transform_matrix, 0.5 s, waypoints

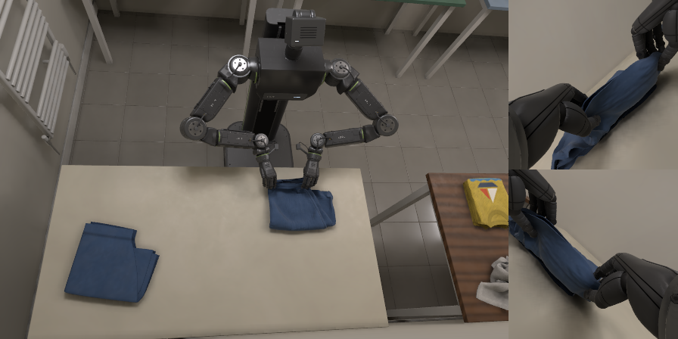R 477 -58 42, 49 17 -85, 83 20 52, 2, tips 12 32 104, 19 47 107, 0 45 107, -11 39 102, -23 40 92. L 476 83 44, 49 -17 -85, -83 20 -52, 1, tips 14 -40 101, 16 -56 106, 3 -52 105, -11 -46 102, -24 -49 92. Base. Camera 1014 -351 1445, -40 14 -91, 7 99 12
right matrix: -0.264 0.831 0.490 0.477 0.964 0.203 0.174 -0.058 0.045 0.518 -0.854 0.042; gripper: 0.002; thumb: 0.012 0.032 0.104; index: 0.019 0.047 0.107; middle: 0.000 0.045 0.107; ring: -0.011 0.039 0.102; little: -0.023 0.040 0.092
left matrix: -0.259 -0.830 0.494 0.476 -0.965 0.199 -0.172 0.083 0.044 -0.522 -0.852 0.044; gripper: 0.001; thumb: 0.014 -0.040 0.101; index: 0.016 -0.056 0.106; middle: 0.003 -0.052 0.105; ring: -0.011 -0.046 0.102; little: -0.024 -0.049 0.092
base: 0.000 0.000 0.000

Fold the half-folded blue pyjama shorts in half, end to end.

right matrix: -0.277 0.811 0.515 0.476 0.960 0.208 0.188 -0.059 0.045 0.546 -0.836 0.031; gripper: 0.000; thumb: 0.017 0.063 0.087; index: 0.015 0.024 0.096; middle: 0.004 0.034 0.101
left matrix: -0.261 -0.817 0.515 0.475 -0.964 0.195 -0.179 0.084 0.045 -0.543 -0.839 0.033; gripper: 0.000; thumb: 0.017 -0.060 0.089; index: 0.017 -0.034 0.098; middle: 0.004 -0.043 0.102
